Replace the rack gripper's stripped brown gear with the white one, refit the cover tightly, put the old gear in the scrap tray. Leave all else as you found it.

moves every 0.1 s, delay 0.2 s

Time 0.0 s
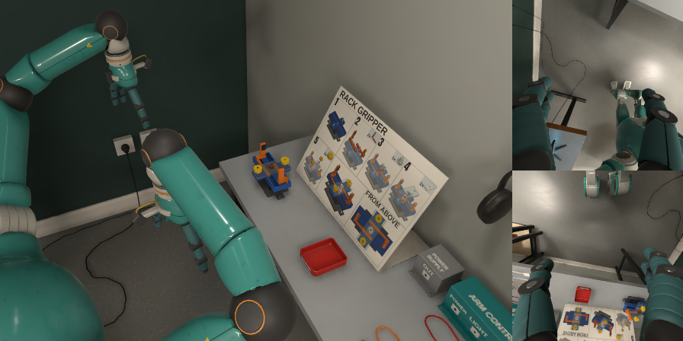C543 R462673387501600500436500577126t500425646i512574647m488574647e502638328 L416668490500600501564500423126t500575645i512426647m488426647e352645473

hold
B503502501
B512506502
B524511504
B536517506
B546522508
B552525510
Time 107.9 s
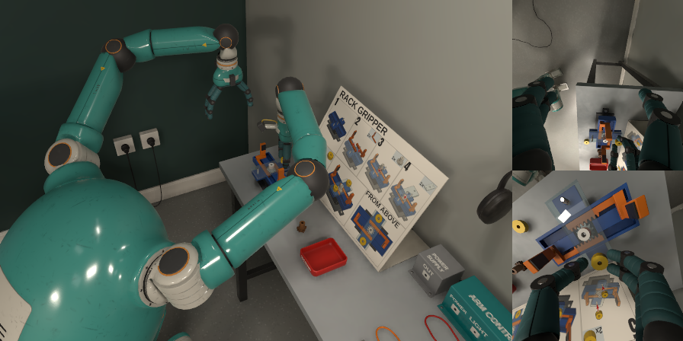C543 R520714496500600500491500600026t500477645i512521646m488521646e527666422 L477697537500600500591500542123t500571646i512430646m488430646e404648527

R501500501500445500500
R501500501500445500500e499502503
R500500501500445500500
R500500501501445500500
R500501500501445500500e501503500
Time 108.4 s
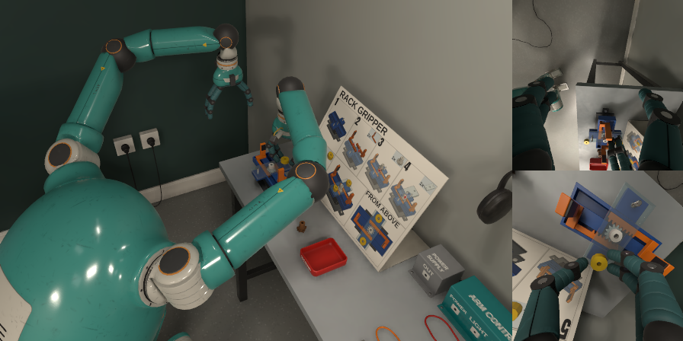C543 R520713496500600500410500543026t500477645i512521646m488521646e527668422 L477697537500600500591500542123t500571646i512430646m488430646e404648527

R501500500500446500500
R500499501500446499500
R499500501501445500500e500502501
R499500501501445500500
R500500500500445500500
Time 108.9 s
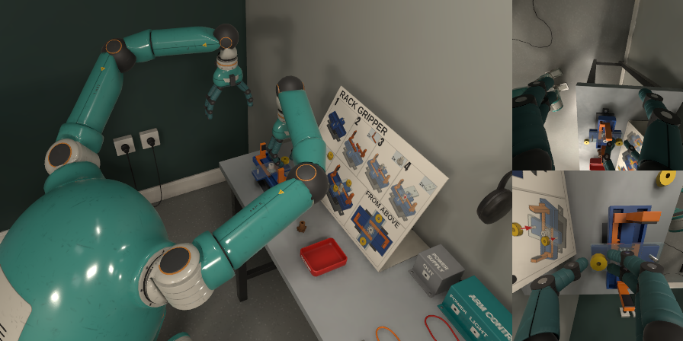C543 R520713496500600500416500446026t500477645i512521646m488521646e527670423 L477697537500600500591500542123t500571646i512430646m488430646e404648527

R500500500500449500500
R500500501501468500500e500498500
hold
R500500500500498500500
hold
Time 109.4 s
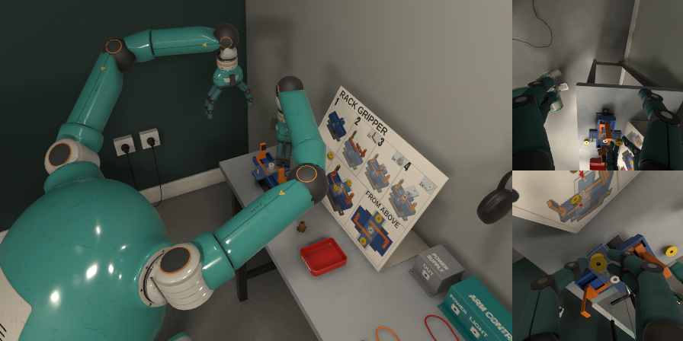C543 R520713497500600501481500402026t500477645i512521646m488521646e527671423 L477697537500600500591500542123t500571646i512430646m488430646e404648527

hold
R499499500500501500500t500504500i500496500m500497500
Rt500505500i500495500m500496500
R500500500500502500500
R500500500500504500500t500505500i500495500m500496500
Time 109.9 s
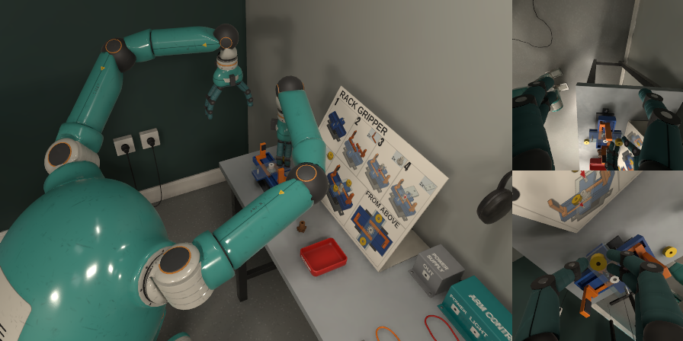C543 R520713497500600500481500402024t500479645i512520647m488520646e527670423 L477697537500600500591500542123t500571646i512430646m488430646e404648527

R500500500500509500500t500499500i500495500m500496500
R500500499500517500500t500499500i500498500m500496500
R501500499500533500500i500501500m500496500
R501500500499548500500t500505498i500498499m500499499
R501500500499554500500t500512496i500493498m500495498e499497500
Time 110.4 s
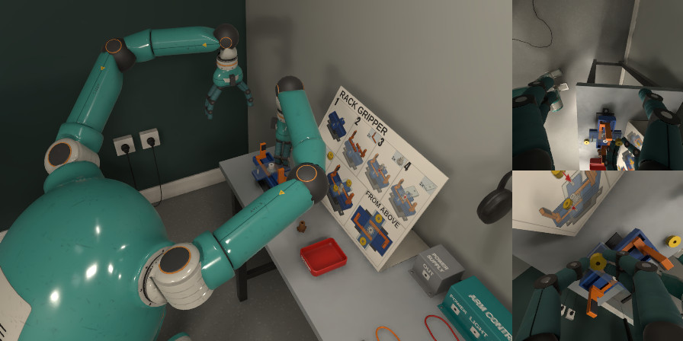C543 R520713496500600500461500408018t500480646i512515647m488515647e527670423 L477697537500600500591500542123t500571646i512430646m488430646e404648527

R500501500500554500500t500515495i500490497m500492497
R500500499500555500500t500514495i500489496m500489496
R500500499499555500500t500515494i500488495m500488495e499495500
R500500499499555500500
R500500499500555500500t500515494
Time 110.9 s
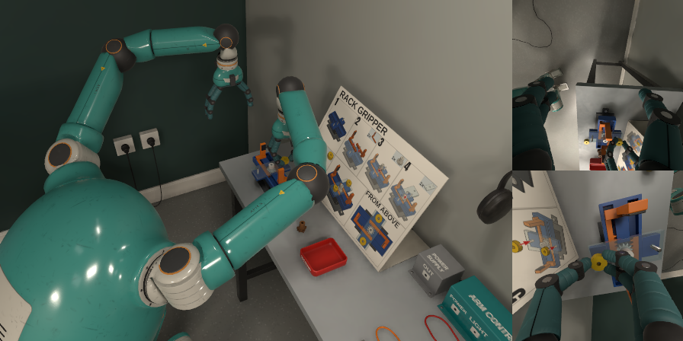C543 R520713496500600500401500484014t500483645i512514647m488515646e527670423 L478697537500600500591500542123t500571646i512430646m488430646e404648527

R500500499500555500500e500495499
R500500499499555500500
R500500500499555500500
R500500500500555500500e499494499
R500500499500555500500t500512495i500490496m500490496
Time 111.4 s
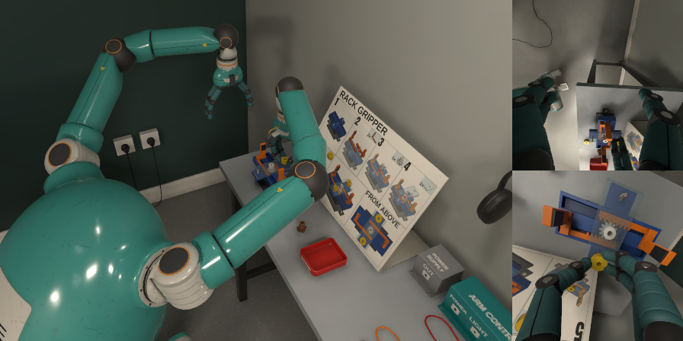C543 R520713496500600500435500576014t500484645i512514646m488515646e527667422 L477697537500600500591500542123t500571646i512430646m488430646e404648527

R500500499499555500500t500511496i500491497m500491497
R500500500499555500500t500512495i500490496m500490496
R500500500499555500500t500514494i500488496m500488496e498494499
R500500499500555500500t500515494
R500500499500555500500
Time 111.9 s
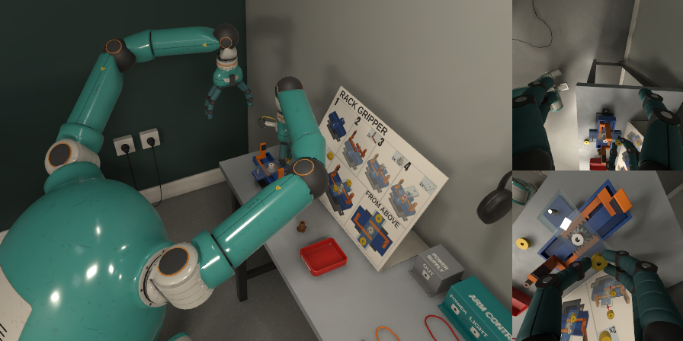C543 R519714496500600500532500595014t500484645i512514646m488515646e526665422 L477697537500600500591500542123t500571646i512430646m488430646e404648527

R500500500499555500500i500488495
R500500500499555500500e497493501
R500500499499555500500
R500500499499555500500
R500500499499555500500e497493500
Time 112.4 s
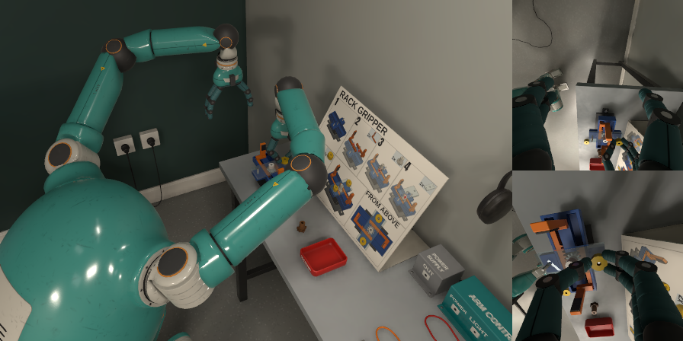C543 R519713496500600501598500522014t500484645i512514646m488515646e525662422 L477697537500600500591500542123t500571646i512430646m488430646e404648527

R500500499499555500500
R500500499499555500500
R500500499499551500500
R500500499500532500500e499496499
R500500499500511500500
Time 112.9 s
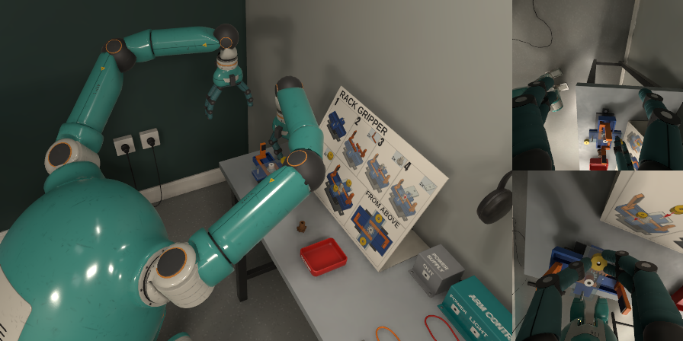C543 R519714497500600500569500428014t500483645i512514646m488515646e524659422 L477697537500600500591500542123t500571646i512430646m488430646e404648527

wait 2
R499500499t500508497i500494498m500494498
Rt500499500i500499500m500499500
R499500499500498500500t500498500i500502500m500501500
R499500499500495500500t500498500i500503500m500503500
R499501499500490500500t500497500i500504500m500504500
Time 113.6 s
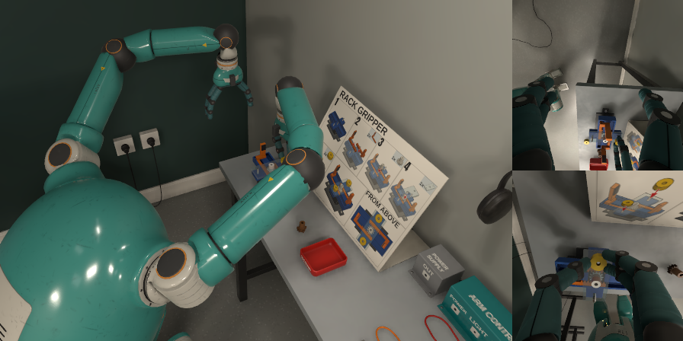C543 R520713497500600500554500416016t500482646i512514646m488515646e524658422 L478697537500600500591500542123t500571646i512430646m488430646e404648527

R499501500500482500500t500497500i500504500m500504500
R499500500500467500500i500504500e500501501
R500500500500453500500i500503500m500502500
R500500499500447500500
R500500499500445500500m500501500
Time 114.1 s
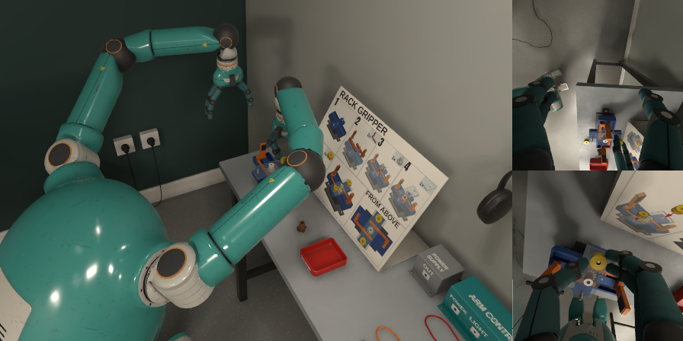C543 R519714496500600500583500444024t500478646i512519646m488520646e524659422 L477697537500600500591500542123t500571646i512430646m488430646e404648527

R500499499501445500500i500501500m500501500e503505499
R500500499501445500500
R500500499500445500500e501503500
R501500499500445500500
R500500500500445500500
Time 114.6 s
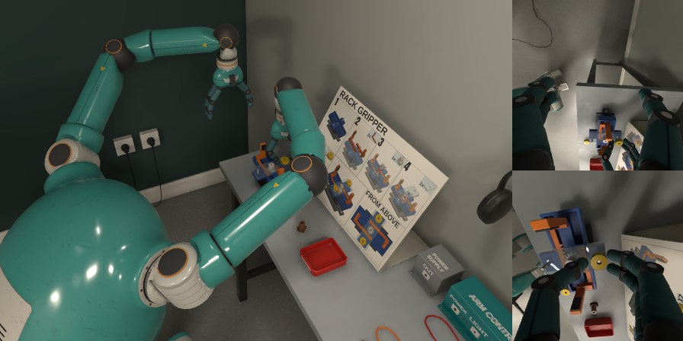C543 R519714496500600501591499542026t500478646i512521647m488521646e526663421 L477697537500600500591500542123t500571646i512430646m488430646e404648527

R501500500500446500500e501504500
R501500500500446500500
R501500500500445500500
R500500500500445500500e501504499
R501500500500445500500
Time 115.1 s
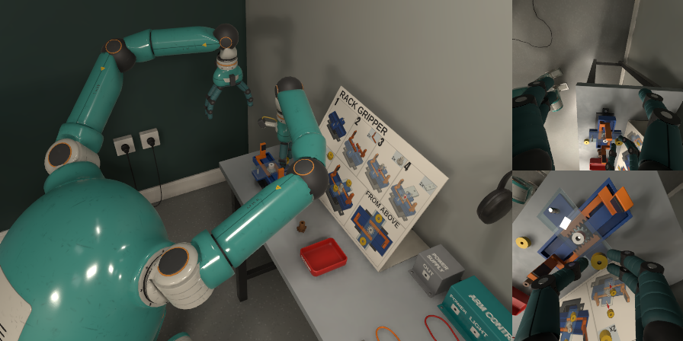C543 R520713496500600500512500599026t500478646i512521647m488521646e526665422 L477697537500600500591500542123t500571646i512430646m488430646e404648527

R501499500500445500500
R500500500500445501500e500503502
R500500501501445501500
R501500501501446500500
R501501501500445500500e499502501
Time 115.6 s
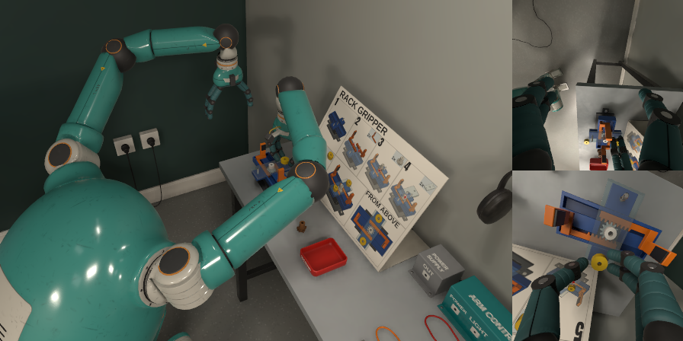C543 R520713496500600500421500561026t500478646i512521647m488521646e527667422 L477697537500600500591500542123t500571646i512430646m488430646e404648527

R500500501500445500500
R500499501501445500500
R500499501501446500500
R500500500501445500500e500500502
R499501500500445500500
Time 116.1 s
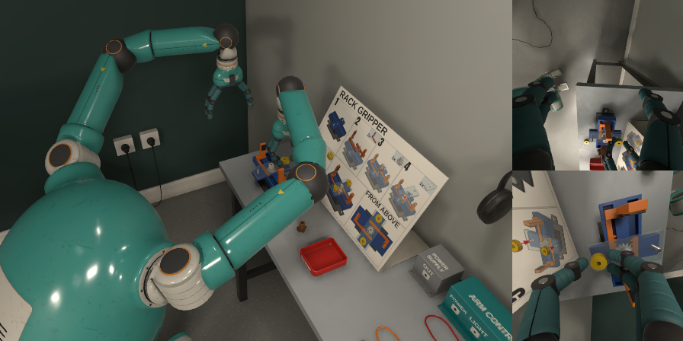C543 R520713496500600500407500463026t500478646i512521647m488521646e527669423 L477697537500600500591500542123t500571646i512430646m488430646e404648527

R499500500501445499500
R499501501501449500500
R500499501500468500500
hold
R500500500
